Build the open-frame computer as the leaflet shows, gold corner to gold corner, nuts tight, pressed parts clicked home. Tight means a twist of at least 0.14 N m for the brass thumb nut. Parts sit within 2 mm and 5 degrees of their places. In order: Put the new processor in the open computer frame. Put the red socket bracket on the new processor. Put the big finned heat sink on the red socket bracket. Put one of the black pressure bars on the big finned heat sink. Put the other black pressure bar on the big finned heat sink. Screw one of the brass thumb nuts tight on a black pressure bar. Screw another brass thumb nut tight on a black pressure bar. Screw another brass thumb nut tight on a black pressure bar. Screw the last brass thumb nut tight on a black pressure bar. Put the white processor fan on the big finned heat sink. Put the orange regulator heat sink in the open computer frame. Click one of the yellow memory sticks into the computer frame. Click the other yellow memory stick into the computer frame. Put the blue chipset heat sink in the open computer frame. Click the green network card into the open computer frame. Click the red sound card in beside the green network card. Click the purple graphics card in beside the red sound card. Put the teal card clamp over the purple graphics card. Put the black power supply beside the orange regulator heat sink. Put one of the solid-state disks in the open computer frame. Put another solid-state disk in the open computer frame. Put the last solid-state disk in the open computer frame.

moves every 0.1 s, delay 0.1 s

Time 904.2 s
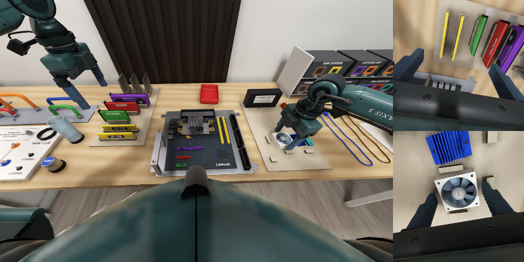C550 R586603327500600499512499401074e631546267 L423563341500600500499500600110e381524281 E500550

hold
hold
R500500500500500500460
R500500500500500500460
R500500500500500500460
R500500500500500500460
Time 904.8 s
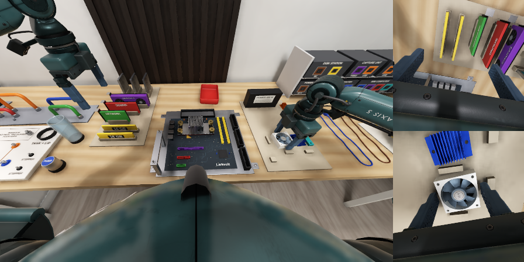C550 R586604327500600499512499401065e631547267 L423563341500600500499500600110e381524281 E500550

R500500500500500500490
R500500500500500500490
R500500500500500500490
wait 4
R499491500
R496482500500498500500
R487479501500493499500e496492511
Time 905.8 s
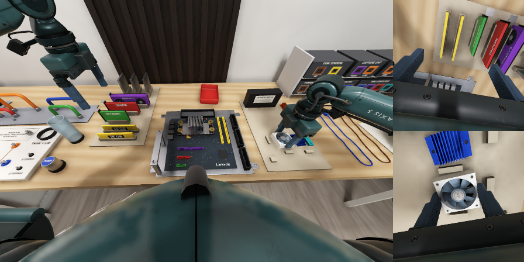C550 R586602327500600499513499401058e631546267 L423563341500600500499500600110e381524281 E500550

R477480504500488499500e492494519
R470483505500485500500
R467487505500484501500
R465489505500483500500
R465491505500482500500
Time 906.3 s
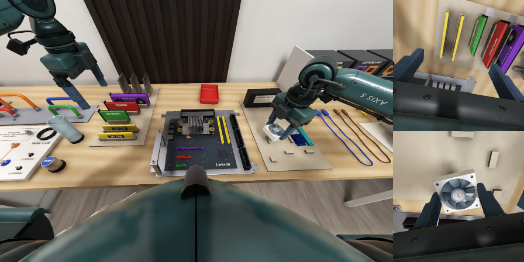C550 R573592329501600499534499406058e626545277 L423562341500600500499500600110e381524282 E500550

R465493506500482500500
R465493506500483501500
R466493505500483500500
R465492505500483500500
R465492506500483500500
